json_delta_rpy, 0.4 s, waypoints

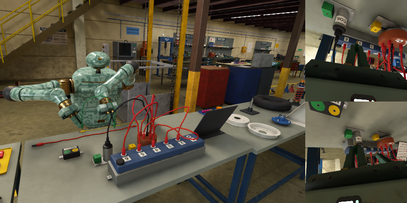R 540 -208 171, 55 44 -71, -63 78 -1, 10. L 600 -40 176, 69 11 -72, -17 99 0, 9. Base. Camera 1519 -339 627, -82 49 -31, 50 87 6

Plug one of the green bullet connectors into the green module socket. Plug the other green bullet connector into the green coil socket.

{"right": {"position": {"x": -0.5, "y": -0.5, "z": 0.1}, "rotation": {"roll": 0.1, "pitch": 0.0, "yaw": 0.0}, "grip": 0.00}, "left": {"position": {"x": -0.2, "y": -0.8, "z": 1.0}, "rotation": {"roll": 0.1, "pitch": 0.0, "yaw": 0.0}, "grip": 0.00}, "base": {"forward": -19.6, "left": -79.7, "turn_left": -0.2}}
